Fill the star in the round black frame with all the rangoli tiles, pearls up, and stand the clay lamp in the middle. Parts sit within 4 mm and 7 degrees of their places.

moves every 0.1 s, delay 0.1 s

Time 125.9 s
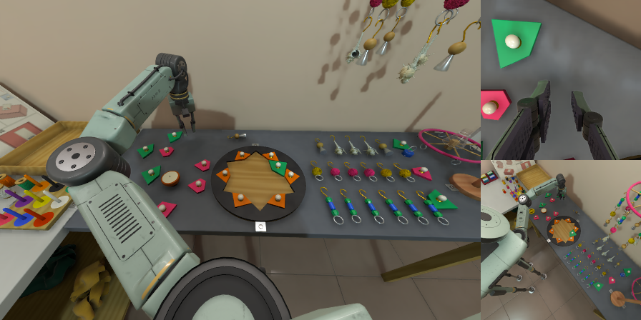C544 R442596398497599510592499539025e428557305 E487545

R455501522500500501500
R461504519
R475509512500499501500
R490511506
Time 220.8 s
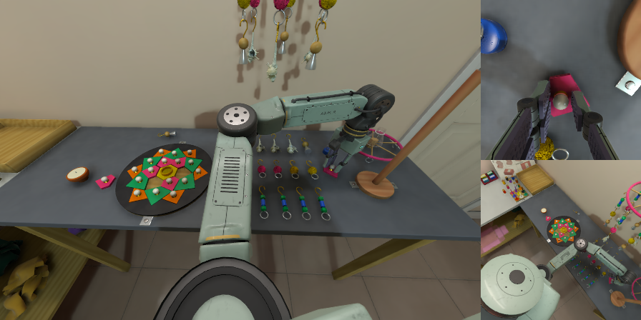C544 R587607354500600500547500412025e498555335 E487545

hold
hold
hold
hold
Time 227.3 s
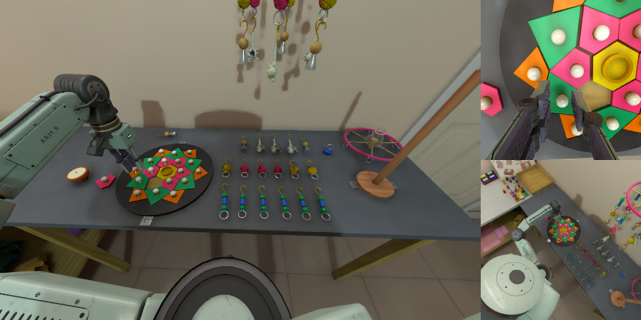C544 R409596343501600500599499488025e408555256 E487545

R445500492500515501500e500499498
R449502493500515501500e499504502
R455504494500515501500e499506503
R471508496500513501500
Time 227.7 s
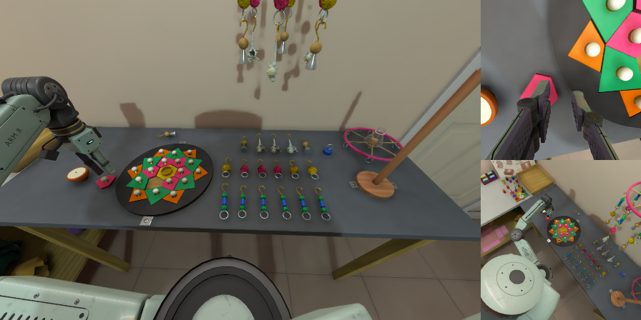C544 R386596340501600500594499466025e408555254 E487545

R489511499500510501500
R498508501500506501500
hold
hold
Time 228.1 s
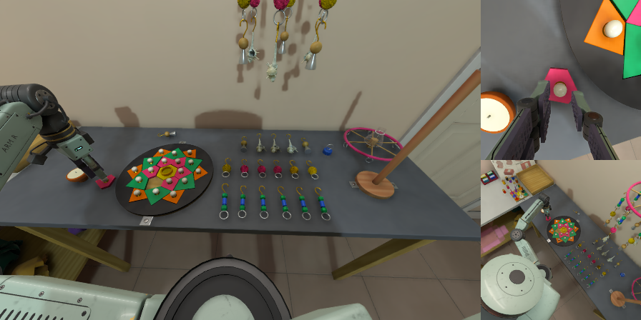C544 R381600339500600500589500455025e408557255 E487545

R500509501
R500517501
R500519501
R500513500
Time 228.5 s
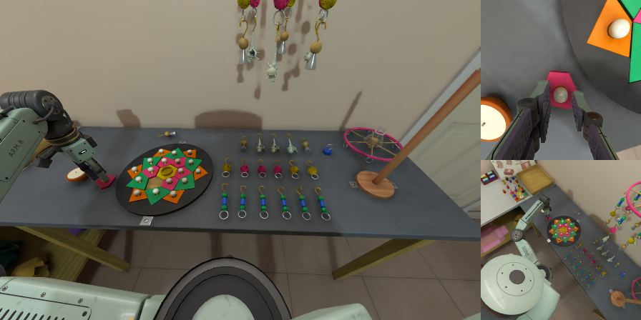C544 R381604339500600500589500455025e407559255 E487545

R500507500
hold
hold
R500500500500500500475
hold
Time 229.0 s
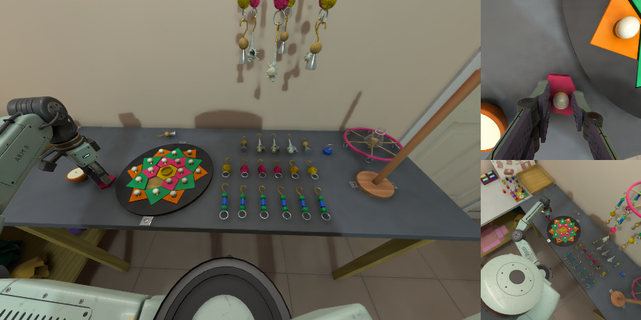C544 R381607339500600500589500455025e407562254 E487545

hold
hold
hold
hold
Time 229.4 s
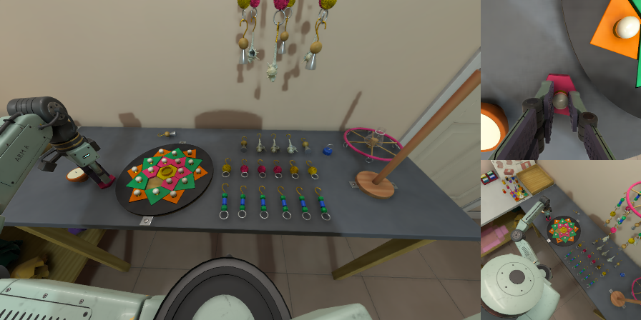C544 R381607339500600500589500455016e407562254 E487545

R500499500
R500494500
R501487500500499500500e502490500
R505479500500493500500
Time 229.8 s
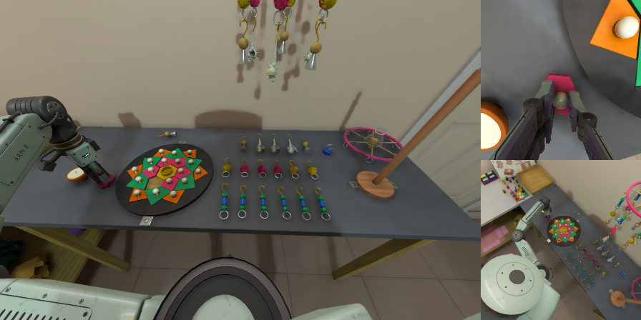C544 R381606339500600500589500455016e407561254 E487545

R510473499500486500500
R519477499500483500500
R527483499500482500500e503487493
R532492498500482499500e502490492
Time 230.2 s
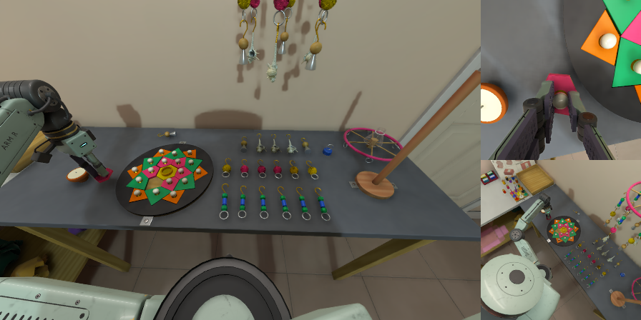C544 R385596339500600500596500471016e408556254 E487545

R534497497500482499500e502492491
R536500498500481499500
R535500498500481499500
R535500498500482499500
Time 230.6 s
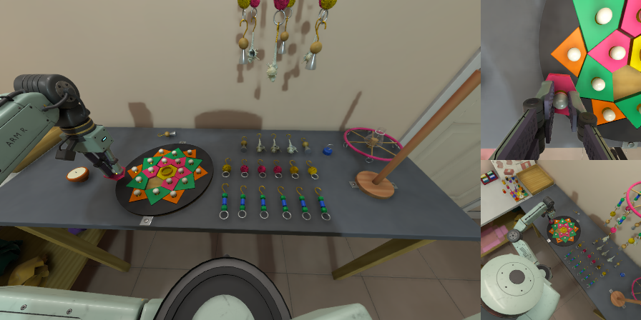C544 R400594338500600501600501498016e409552250 E487545

R535500498500482499500
R536501499499482499500e503490498
R534503499499482500500e503490499
R530509498500482500500e502494499
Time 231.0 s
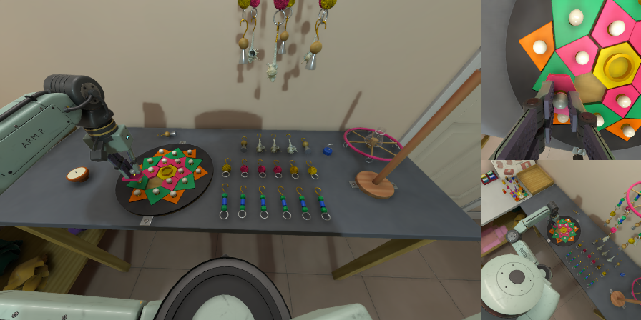C544 R415594338500600500597500525016e410549248 E487545

R524515499500482499500e501498498
R514516499500485499500
R505513500500488499500
R500507500
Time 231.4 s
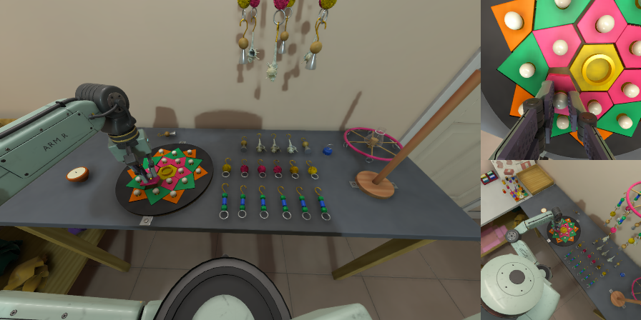C544 R425599337500600500588500548016e410547248 E487545

R499503500500498500500
R500500500
hold
R500500500
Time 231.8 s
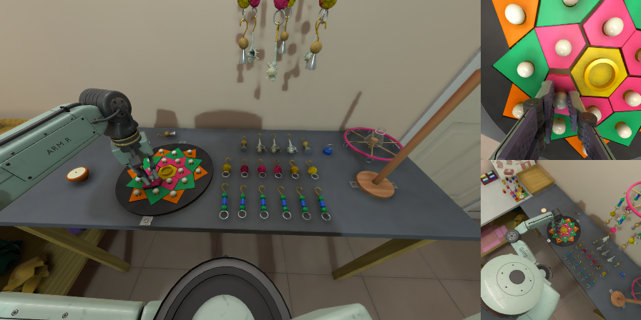C544 R425601337500600500585500553016e410548248 E487545

R499503501500498500500
R499507501500497500500
R500508501
R500508501
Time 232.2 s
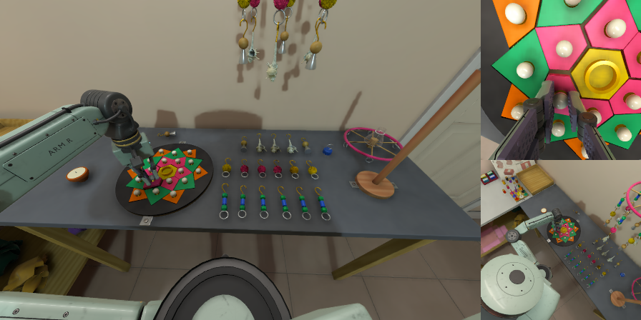C544 R425603337500600500583500555016e410548248 E487545

R500506500
R500504500500500500510
R500501500500500500509
hold
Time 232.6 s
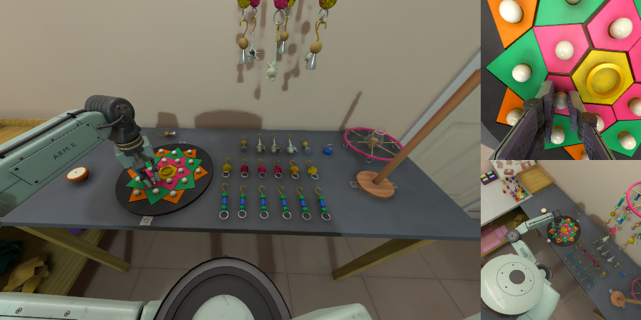C544 R425605337500600500583500555016e410550248 E487545

hold
R500499500
R500493500
R498486500500500500540
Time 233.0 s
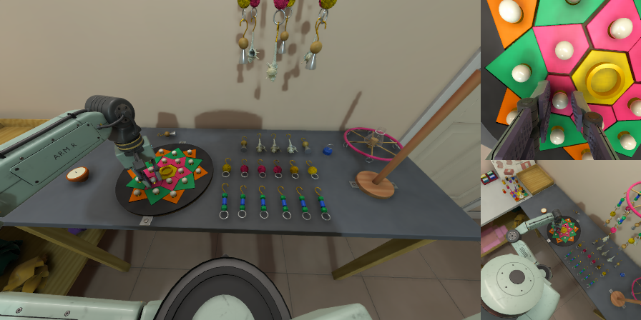C544 R425605337500600500583500555025e410549248 E487545

R487479501500500500540e503490499
R473476502500500500540e503490499
R459484503500500500540e501497501
R448494504500500500534e499504504
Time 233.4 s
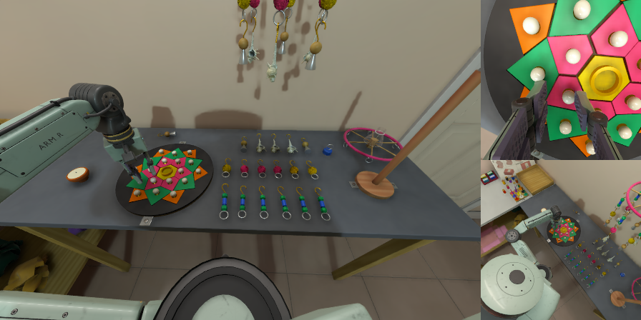C544 R419598338500600500583500555037e411547248 E487545

R443500505e498507506
R443500505e498507511
R443500504e498507515
R444501505e499507518
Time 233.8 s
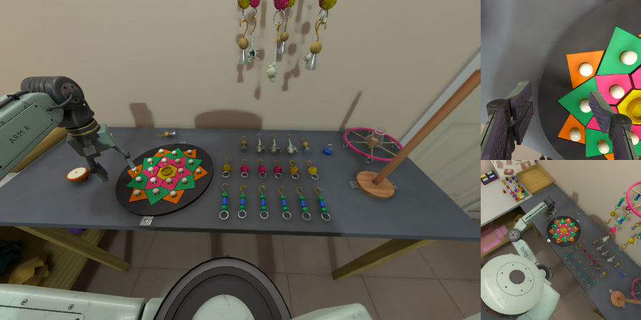C544 R396596340501600500583499555071e410549252 E487545

R443501505e500506523
R443501505e502506528
R446501505e504506532
R453501504
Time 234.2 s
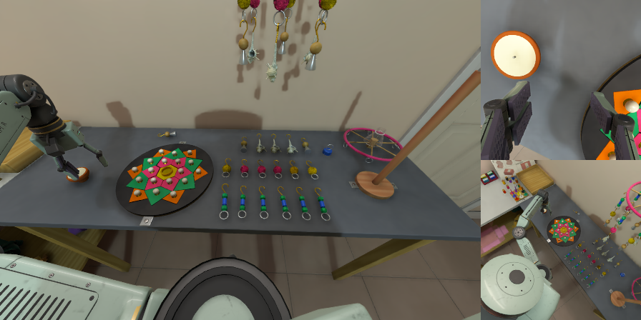C544 R372596342501600500583499555071e410552262 E487545

R466502503
R481504503500501502500
R492503502
hold
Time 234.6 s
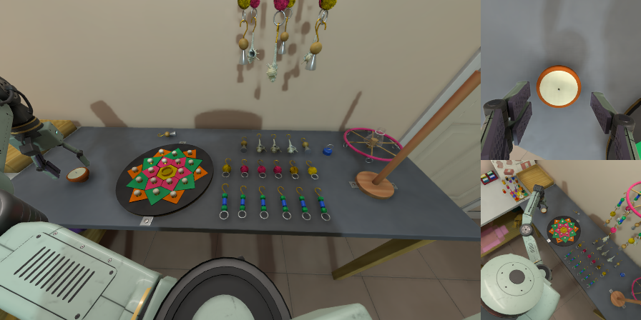C544 R357597343501600500584499555071e412554274 E487545

hold
hold
R500509500
R501517501
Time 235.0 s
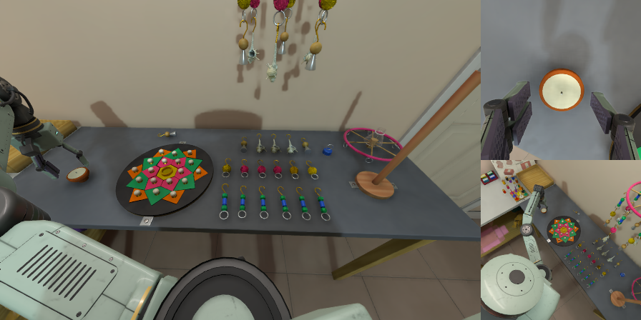C544 R357597343500600500584500555071e412554274 E487545

R501518501
R500512500
R500506500
R500502500
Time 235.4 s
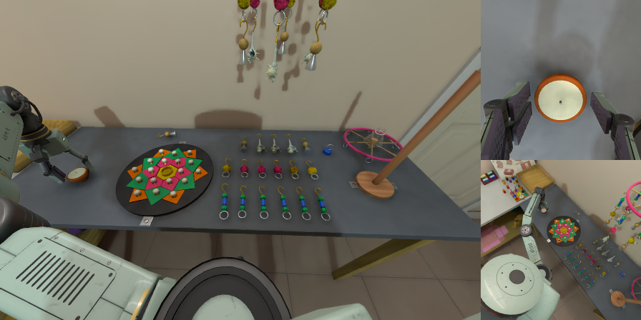C544 R357603343500600500584500555071e411558272 E487545

hold
R500500500500500500484
hold
hold
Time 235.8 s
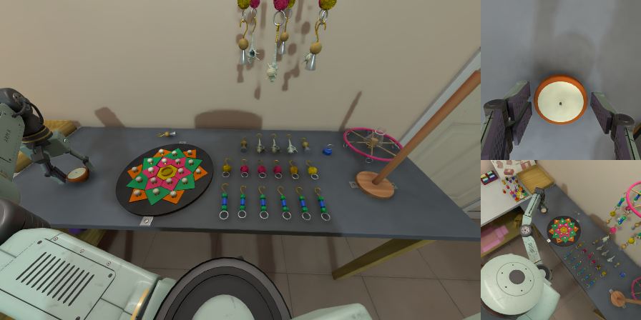C544 R357604343500600500584500555070e411558272 E487545

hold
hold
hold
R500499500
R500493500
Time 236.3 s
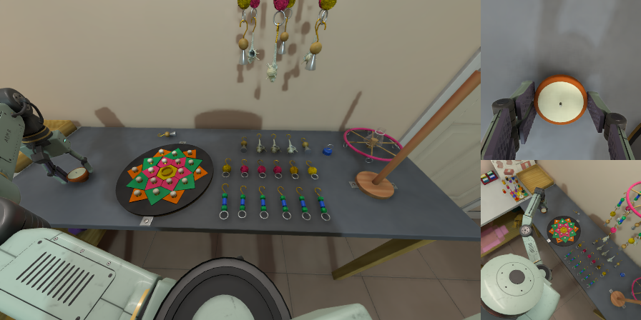C544 R357604343500600500584500555060e411558272 E487545

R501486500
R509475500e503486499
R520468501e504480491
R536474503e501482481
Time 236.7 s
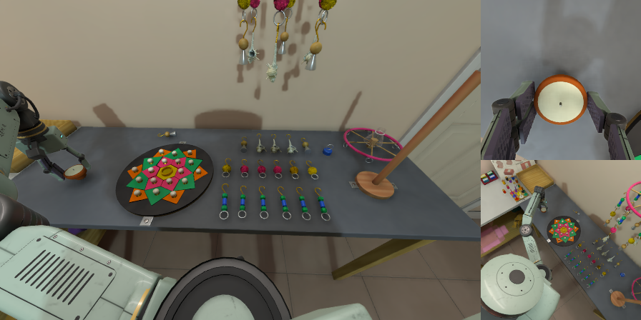C544 R358599343500600500584500555061e412555272 E487545

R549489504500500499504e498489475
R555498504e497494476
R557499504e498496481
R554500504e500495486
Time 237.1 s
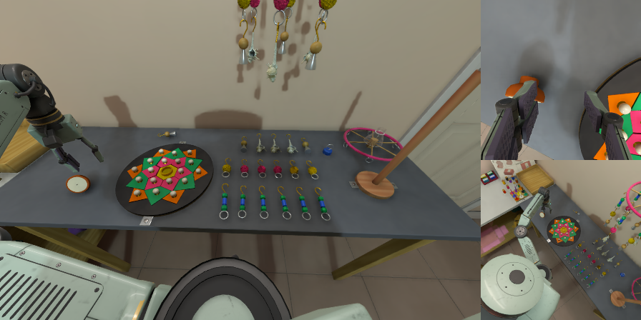C544 R377591345499600500584501555055e411549263 E487545

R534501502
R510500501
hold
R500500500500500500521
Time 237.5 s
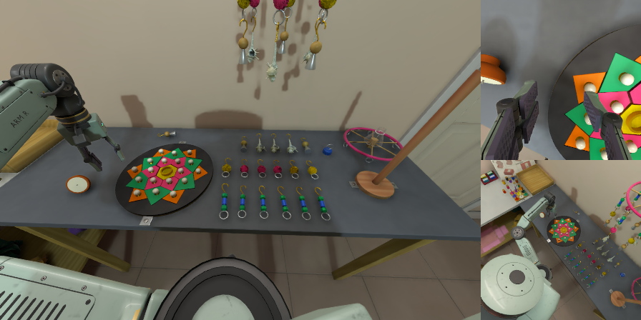C544 R392591346499600500584500555055e411547259 E487545

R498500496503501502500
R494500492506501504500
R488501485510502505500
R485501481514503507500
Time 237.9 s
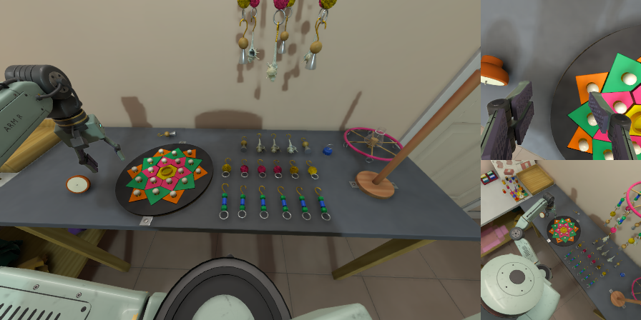C544 R391591344497600504584500554070e411547254 E487545

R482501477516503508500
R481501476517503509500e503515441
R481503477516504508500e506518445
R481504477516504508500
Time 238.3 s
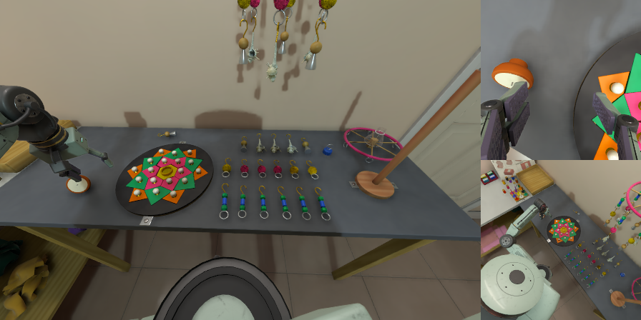C544 R383592335486595527587499550076e410553232 E487545

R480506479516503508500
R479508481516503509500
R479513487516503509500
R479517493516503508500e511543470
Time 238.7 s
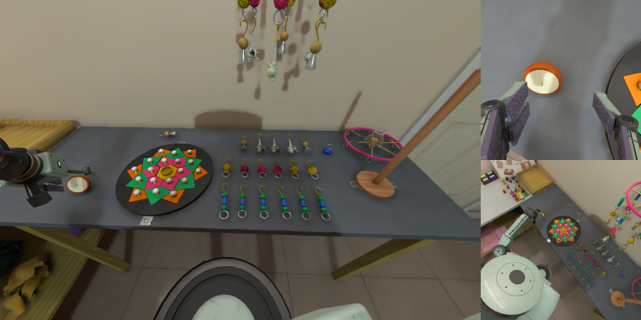C544 R375594326476584549589499545076e414565212 E487545

R485516499514503507500
R491512503511502506500
R497507504507501504500
hold
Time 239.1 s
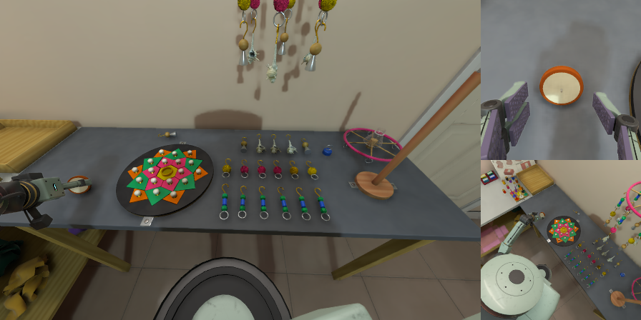C544 R368601325470569566591500541076e418582203 E487545

hold
hold
R497506508
R495512515e493501512
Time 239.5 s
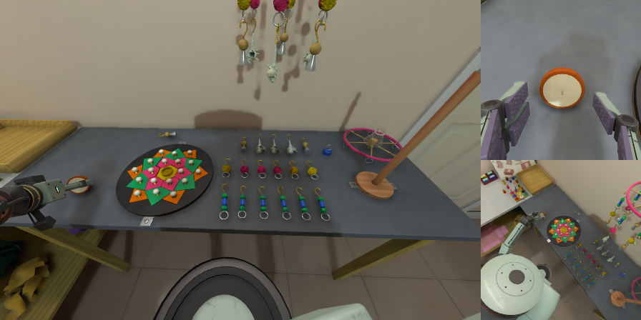C544 R368601325470567568591500541076e418584202 E487545

R495513515
R496509510
R497505506
hold
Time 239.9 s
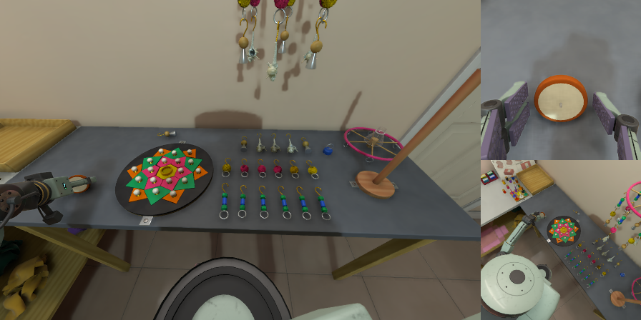C544 R366605331470567568591500541076e416584207 E487545

hold
R501500499500500500474
hold
R500500500
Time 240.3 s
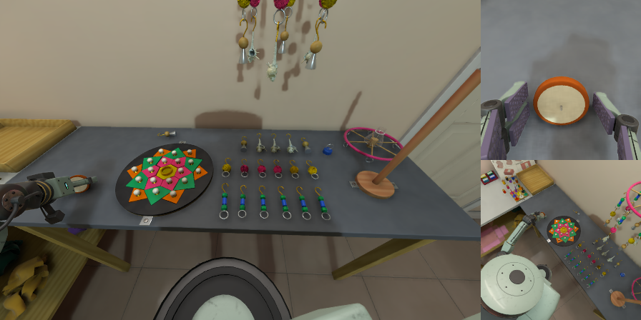C544 R366606331470567568591500541076e415584207 E487545

hold
hold
hold
hold
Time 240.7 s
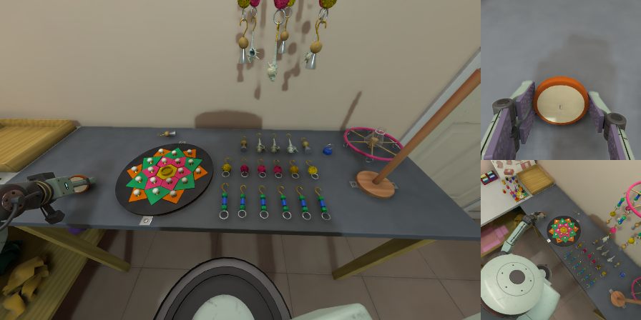C544 R366606331470567568591500541059e415584207 E487545

hold
R500499500
R500494500
R501487500499501500500
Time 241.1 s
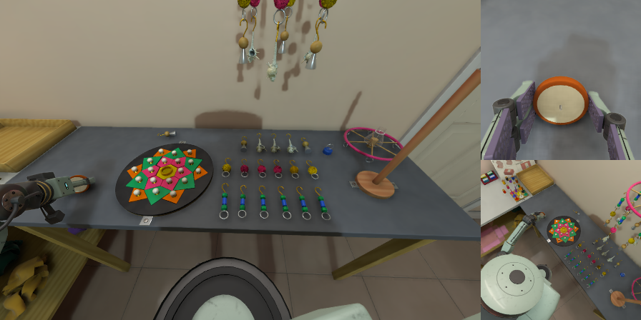C544 R366606331470567568591500541059e415584207 E487545

R505477501493503499500
R512469504486506497500e490456521
R528472508482508497500e490451527
R542482512481508497500e493456528
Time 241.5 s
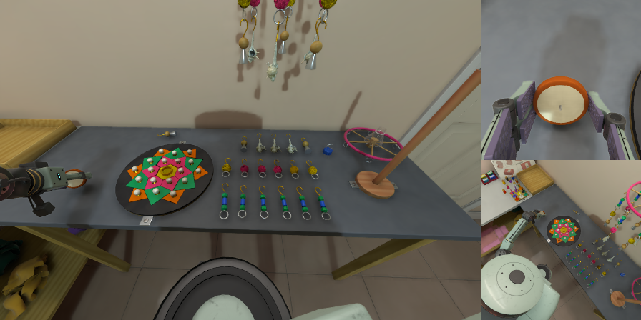C544 R368597332474574562593502537059e413575211 E487545

R549493514482508497500e494464532
R550498514482508496500e495470534
R552500514481508496500e496471538
R551500513482507496500e498473541
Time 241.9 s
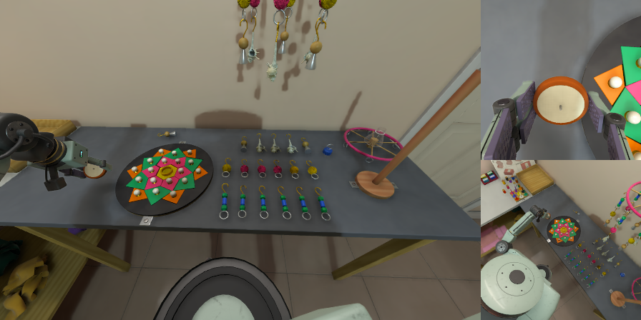C544 R388592337484589542597506524059e410558224 E487545

R552500514482508496500e500475545
R551500514482508496500e502478548
R551500514482508496500e504481551
R550500513482507496500e507484553
